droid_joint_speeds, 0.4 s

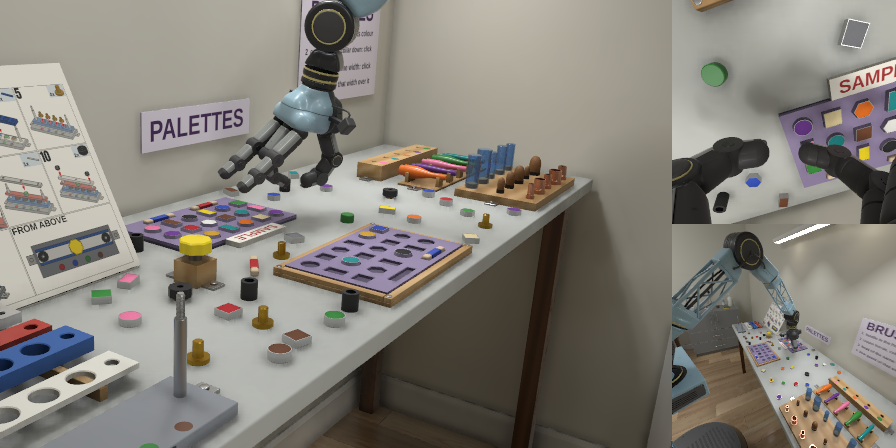R joints 14 42 10 97 -13 30 -46, 807 -80 55, 19 -1 -98, 63 77 11, 28, tips 0 -26 157, 30 122 159, 0 25 161, -30 122 159. Torso joints 450. Camera 489 1177 375, 18 -94 -29, -98 -21 6

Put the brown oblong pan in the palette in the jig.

[0.34, 0.39, 0.33, -0.69, -0.05, 0.37, -0.75, 0.82, 0.000, 0.000, 0.000, 0.000, 0.000, 0.000, 0.000, 0.000, 0.000, 0.000, 0.000, 0.000, 0.000]
